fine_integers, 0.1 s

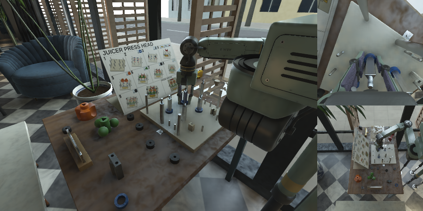R 564 -194 40, 0 0 -100, -86 -50 0, 31. Base. Camera 162 317 422, 64 -55 -54, -66 -75 -1
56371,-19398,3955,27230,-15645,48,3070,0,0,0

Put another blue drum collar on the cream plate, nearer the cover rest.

56372,-19398,3755,27212,-15649,20,4789,-1,-1,-1
